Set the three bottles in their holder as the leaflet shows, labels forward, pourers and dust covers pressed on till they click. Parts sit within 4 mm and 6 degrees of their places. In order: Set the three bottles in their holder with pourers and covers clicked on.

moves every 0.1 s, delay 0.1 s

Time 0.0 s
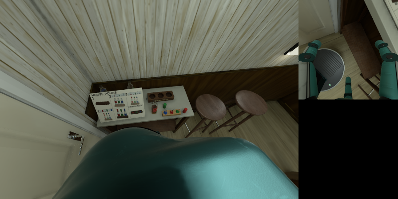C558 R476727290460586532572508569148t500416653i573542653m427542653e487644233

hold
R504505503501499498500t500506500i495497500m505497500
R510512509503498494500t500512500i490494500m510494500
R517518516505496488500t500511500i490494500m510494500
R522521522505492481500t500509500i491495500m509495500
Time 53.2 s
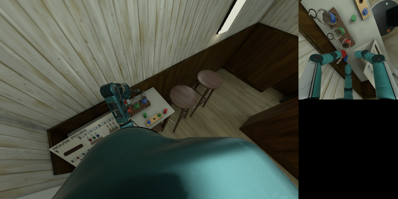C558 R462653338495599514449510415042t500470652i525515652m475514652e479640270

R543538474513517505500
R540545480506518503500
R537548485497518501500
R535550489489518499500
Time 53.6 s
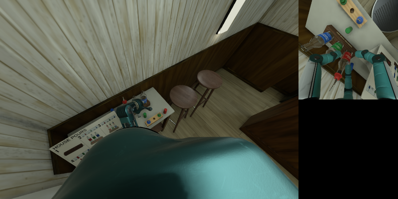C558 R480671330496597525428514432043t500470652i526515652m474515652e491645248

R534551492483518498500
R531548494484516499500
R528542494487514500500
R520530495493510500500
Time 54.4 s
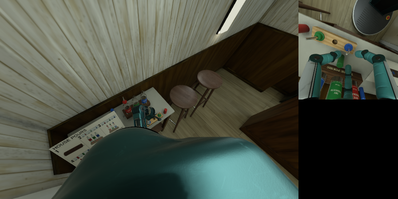C558 R498698324500600500411500455043t500470652i526515652m474515652e492645251

hold
R500510500t500501500i499499500m501499500
R500521500t500505499i494496498m506496498
R500528500t500504500i496498500m504498500
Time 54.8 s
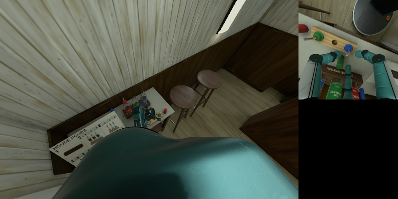C558 R497702324500600500411500455040t500471652i524514652m476514652e491645251

R500529500t500503499i496497499m504497499
R500524500t500508497i489494496m511494496
R500518500t500503501i498499501m502499501
R500513500t500501500i498499499m502499499
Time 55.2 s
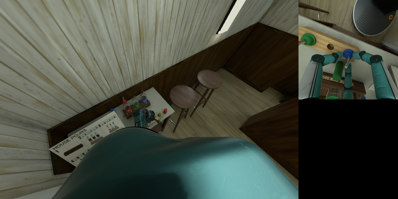C558 R497713324500600500411500455022t500479650i516509650m484509650e491645252

R500510500t500505498i493496497m507496497
R500505500t500499501i501500501m499500501
R500502500t500503499i496497499m504497499
Rt500506498i491495496m509495496
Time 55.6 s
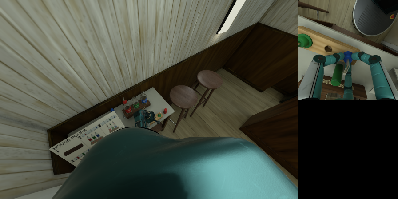C558 R497715324500600500411500455023t500479651i517510651m483510651e491645252

Rt500514494i483490490m517490490
R500499500t500508497i488493494m512493494
R500494500t500505498i491495496m508496497
R500487500t500506497m508495496
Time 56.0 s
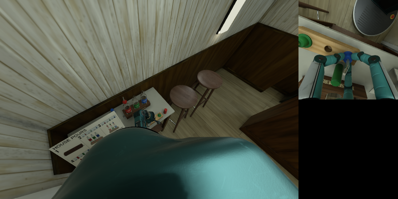C558 R497714324500600500411500455020t500481651i515509650m485509650e491645252

R500483500t500507497i490494496m510494496
R500483500t500508497i489494495m511494495
R500485500t500509496i488493494m512493494
R500488500t500510496i487492493m513492493
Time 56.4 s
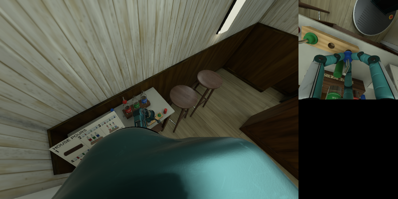C558 R497707324500600500411500455020t500481651i515509651m485509651e492645251

R500493500t500511495i486492492m514492492
Ri485491491m515491491
Rt500512494i484491491m516490491
Rt500513494i484490490m516490490
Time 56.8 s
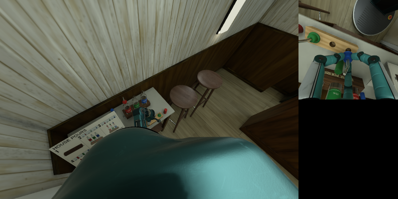C558 R497706324500600500411500455019t500481651i515509650m485509650e492645251

R500498501t500514493i483489489m517489489
R499491507501499500500i482489489m518489489
R498481515503499500500
R496469524508499500500
R494461530512498499500
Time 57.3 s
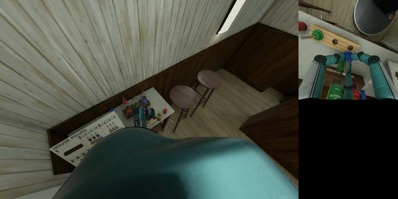C558 R497700329500600504411502454019t500481651i515509650m485509650e491645254

R493456533516497499500
R492453535517497500500
R492453536510498500500t500515493i482489489m518488489
R492453539501498500500
